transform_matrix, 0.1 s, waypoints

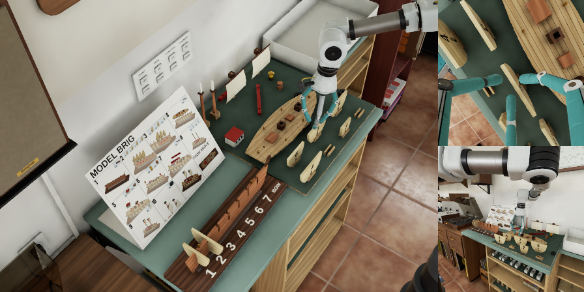R 424 -439 927, 6 11 -99, 17 -98 -10, 30, tips 0 -21 199, 19 11 200, -18 11 199. Base. Camera 291 669 2112, 26 -59 -76, -94 -34 -6
matrix: 0.984 0.169 0.056 0.424 0.163 -0.981 0.108 -0.439 0.073 -0.097 -0.993 0.927; gripper: 0.030; thumb: 0.000 -0.021 0.199; index: 0.019 0.011 0.200; middle: -0.018 0.011 0.199
base: 0.000 0.000 0.000

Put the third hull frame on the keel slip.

matrix: 0.979 0.201 0.043 0.406 0.196 -0.975 0.107 -0.489 0.063 -0.096 -0.993 0.921; gripper: 0.031; thumb: 0.000 -0.022 0.199; index: 0.018 0.011 0.199; middle: -0.019 0.010 0.199
base: 0.000 0.001 0.000
